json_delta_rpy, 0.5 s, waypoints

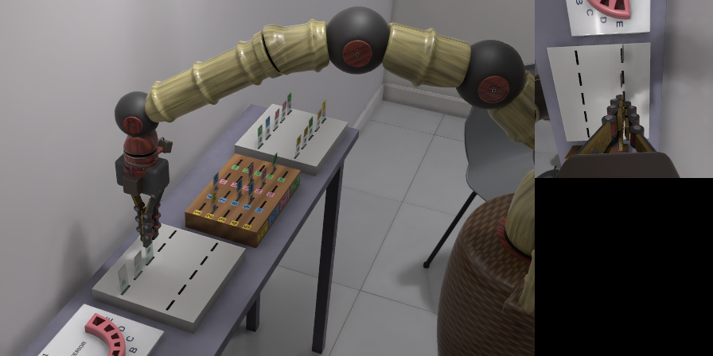R 664 453 104, 0 -1 -100, 95 31 0, 0. Base. Camera -284 1226 1083, 52 -63 -57, -76 -65 3

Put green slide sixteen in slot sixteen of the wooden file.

{"arm": {"position": {"x": 1.7, "y": -8.0, "z": 85.2}, "rotation": {"roll": 0.1, "pitch": -0.2, "yaw": -3.8}}}
